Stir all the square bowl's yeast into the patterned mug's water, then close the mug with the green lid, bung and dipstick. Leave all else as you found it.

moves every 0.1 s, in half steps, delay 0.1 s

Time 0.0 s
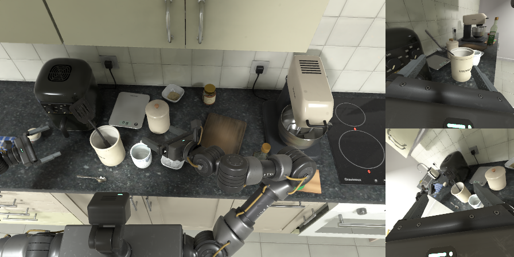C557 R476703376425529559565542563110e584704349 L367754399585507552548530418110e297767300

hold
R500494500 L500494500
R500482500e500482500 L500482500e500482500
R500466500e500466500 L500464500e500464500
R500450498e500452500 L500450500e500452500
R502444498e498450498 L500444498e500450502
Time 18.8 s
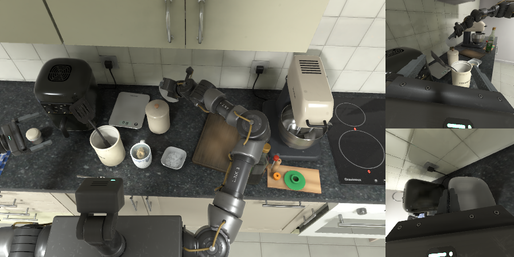C557 R472746468440553560577560523004e554698379 L367731399585507552548530418110e297745300

R508536534526476478500
R510538534526476478500
R512536532524478478500
R512534530524478476500
R516536530526478476500
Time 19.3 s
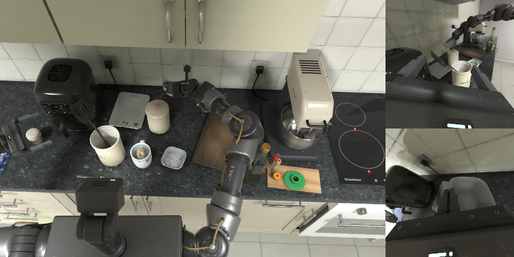C557 R474755476439552559579537549004e550704382 L367731399585507552548530418110e297745300

R516536530526478476500
R516538530526478478500
R516538530526478478500
R516540528526478478500
R512544526526478478500
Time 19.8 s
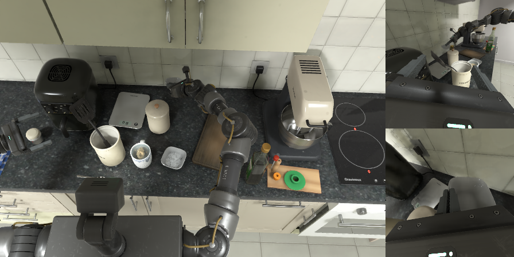C557 R477763483437551559573512567004e546709384 L367731399585507552548530418110e297745300

R508552522526478478500
R502558520526478478500e474560514
R496568518526476480500e472574510
R488578514526476482500
R482588508524478484500
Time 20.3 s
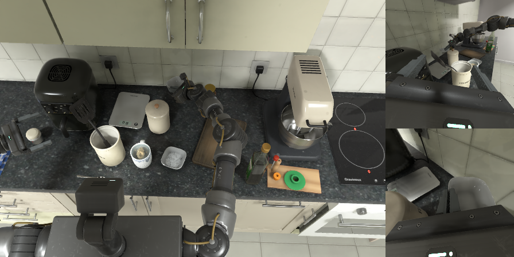C557 R478780488434549557556481581004e537727388 L367731399585507552548530418110e297745300

R478590504522480488500
R484580500
R492564500506496498500
R500538500
R500522498
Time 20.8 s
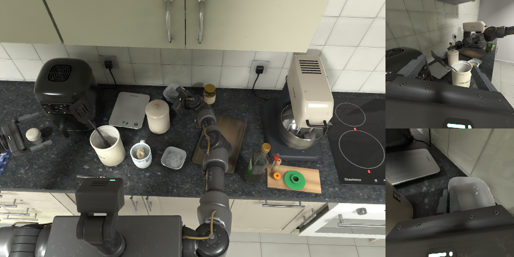C557 R474797489432547555547471583004e527744387 L367731399585507552548530418110e297745300

R502508500
hold
hold
hold
R500502498498498500522
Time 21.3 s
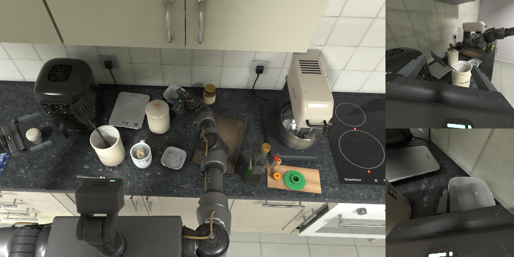C557 R475798489432547556547470583004e526746387 L367731399585507552548530418110e297745300

hold
R500502500500500500500
hold
hold
hold
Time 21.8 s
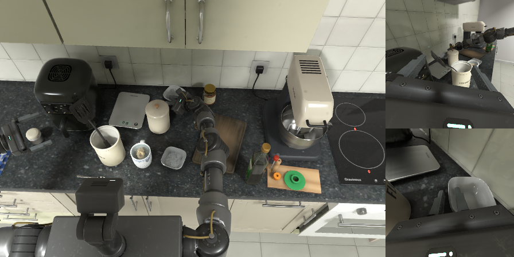C557 R474798489432547556547470583026e526746387 L367731399585507552548530418110e297745300

R504496496 L506510498498506502486
R514490490 L514532496492514504500
R526480482498500498500 L522554492486524508468
R538466476498502498500 L526568488484528512500
R536450480494508492500e570418497 L528574484482530516478
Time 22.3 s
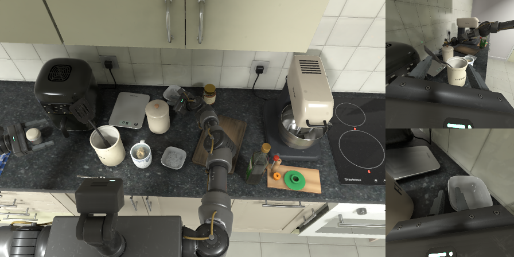C557 R479795486433548556547470583026e536738387 L371740398591514540535526410078e297743305

R524430494488518486500 L528576482482530518500
R518414496486524484500 L524572480482528520482
R526412486488530488500 L520572480484528522500
R540414466490534498500 L518570478484526526485
R553422447494536508500 L522568476484524528500
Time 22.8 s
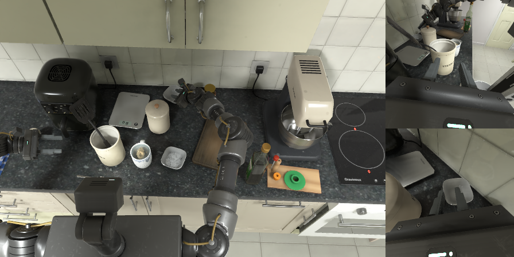C557 R485776483450559563561472574026e547713385 L376758394593534514509516402031e301745320

R561430433496534516500 L526570474486522530496
R559434425496534518500 L528578472486522532500e519492554
R553434423494534516500 L528588470490520534500e516488546
R549436422492534512500 L528594468492516534500e512484536
R547434420490534508500 L530594466494512534500e512490532
